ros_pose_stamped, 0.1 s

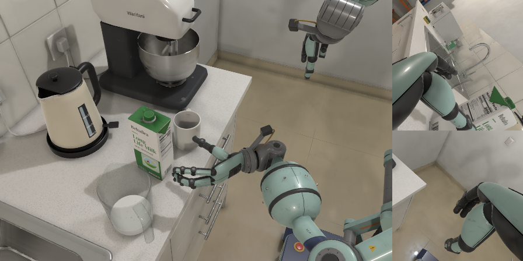R 438 -28 266, 0 -1 -100, 20 -98 1, 51, tips 15 14 124, 24 80 125, 7 80 125, -10 40 66. L 644 255 125, 100 1 6, 1 -100 0, 96, tips 15 10 124, 21 -103 125, 4 -104 125, -12 -105 122. Camera 412 740 761, 28 -64 -71, -92 -40 0
right_pose: {position: {x: 0.4378, y: -0.0284, z: 0.2660}, orientation: {x: 0.995, y: 0.100, z: -0.001, w: 0.004}}
right_gripper: {position: 0.0510}
right_thumb: {thumb_x: 0.0149, thumb_y: 0.0139, thumb_z: 0.1244}
right_index: {index_x: 0.0235, index_y: 0.0796, index_z: 0.1252}
right_middle: {middle_x: 0.0065, middle_y: 0.0801, middle_z: 0.1247}
right_ring: {ring_x: -0.0098, ring_y: 0.0400, ring_z: 0.0657}
left_pose: {position: {x: 0.6437, y: 0.2548, z: 0.1252}, orientation: {x: -0.686, y: -0.004, z: -0.727, w: 0.002}}
left_gripper: {position: 0.0960}
left_thumb: {thumb_x: 0.0150, thumb_y: 0.0100, thumb_z: 0.1237}
left_index: {index_x: 0.0212, index_y: -0.1034, index_z: 0.1250}
left_middle: {middle_x: 0.0040, middle_y: -0.1036, middle_z: 0.1253}
left_ring: {ring_x: -0.0123, ring_y: -0.1045, ring_z: 0.1220}

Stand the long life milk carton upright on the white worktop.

right_pose: {position: {x: 0.4378, y: -0.0285, z: 0.2661}, orientation: {x: 0.995, y: 0.100, z: -0.001, w: 0.003}}
right_gripper: {position: 0.0512}
right_thumb: {thumb_x: 0.0150, thumb_y: 0.0139, thumb_z: 0.1245}
right_index: {index_x: 0.0235, index_y: 0.0794, index_z: 0.1251}
right_middle: {middle_x: 0.0060, middle_y: 0.0805, middle_z: 0.1247}
right_ring: {ring_x: -0.0098, ring_y: 0.0400, ring_z: 0.0658}
left_pose: {position: {x: 0.6120, y: 0.2587, z: 0.1335}, orientation: {x: -0.684, y: -0.004, z: -0.729, w: 0.003}}
left_index: {index_x: 0.0210, index_y: -0.1028, index_z: 0.1253}
left_middle: {middle_x: 0.0042, middle_y: -0.1035, middle_z: 0.1252}
left_ring: {ring_x: -0.0123, ring_y: -0.1037, ring_z: 0.1220}
